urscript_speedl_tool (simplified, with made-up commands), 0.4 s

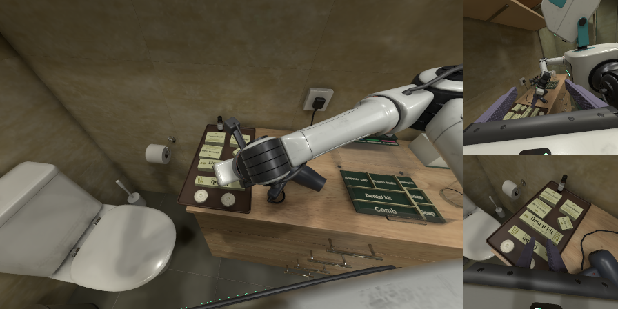R -4 395 295, -21 81 54, 93 -1 38, 30. L -281 105 55, 94 7 35, 34 9 -94, 128. Base. Camera 489, 0 74 67, 100 0 0

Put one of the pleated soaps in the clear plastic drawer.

right: speedl(in_tool([-0.066, -0.200, 0.030, -0.01, -0.07, 0.01]), a=5)
right: rq_move(195)
left: speedl(in_tool([0.000, 0.000, 0.000, 0.00, 0.00, 0.00]), a=5)
left: rq_move(0)
set_base([0.000, 0.000, 0.000])
